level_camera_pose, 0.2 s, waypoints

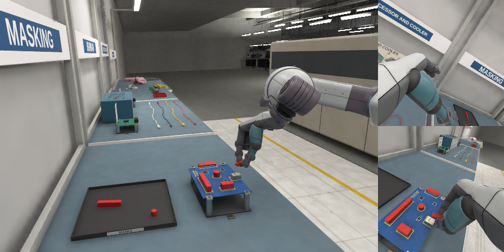R 158 322 790, -29 95 -12, -36 0 93, 3, tips 22 41 153, 24 74 155, 9 55 82. L 247 77 249, -59 34 73, 81 26 53, 119, tips 21 14 152, 30 -130 154, 6 -130 154. Base. Camera 434, -1 26 97, 100 3 0
R539581448471595488464500593003t500500500i500500500m500500500 L562519312441534573581526553119t500500500i500500500m500500500 B500500500

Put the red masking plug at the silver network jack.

R541581448471595490467500595000t501504499i500497499m500500502
